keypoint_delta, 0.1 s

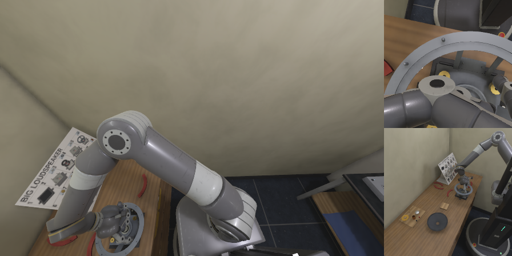R -300 777 80, 37 92 12, 20 5 -98, 22, tips 0 29 122, 30 -53 61, 0 75 182, -30 -55 58. Base. Camera 864, 0 75 66, 100 0 0

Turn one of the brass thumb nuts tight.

R508501502499500509503501491t500501502i500501500m500512496r500501500 B500500500
